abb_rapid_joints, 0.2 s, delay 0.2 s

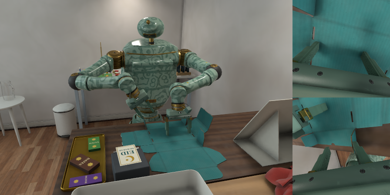R joints 81 50 -73 117 112 -79 86, 467 -106 89, 2 52 -85, 0 -85 -52, 57. L joints 97 15 -98 85 99 -90 99, 572 37 16, 19 0 -98, -1 -100 0, 106. Torso joints 206. Base. Camera 1383 -302 518, -92 19 -34, 21 98 0
T_ROB_R: MoveAbsJ [81.3,49.6,-73.0,117.5,111.5,-79.3,85.7], vmax, fine, tool0;
T_ROB_R: g_MoveTo 56.6;
T_ROB_L: MoveAbsJ [96.5,15.1,-98.2,84.6,99.3,-90.2,99.3], vmax, fine, tool0;
T_ROB_L: g_MoveTo 106.4;
Set_torso [206.2];
Set_base [0.0,0.0,0.0];

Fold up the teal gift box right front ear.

T_ROB_R: MoveAbsJ [72.1,44.9,-70.8,114.1,104.7,-67.2,78.3], vmax, fine, tool0;
T_ROB_R: g_MoveTo 57.6;
T_ROB_L: MoveAbsJ [95.3,14.6,-98.6,83.6,98.3,-89.3,98.7], vmax, fine, tool0;
T_ROB_L: g_MoveTo 106.5;
Set_torso [204.5];
Set_base [0.0,0.1,0.0];
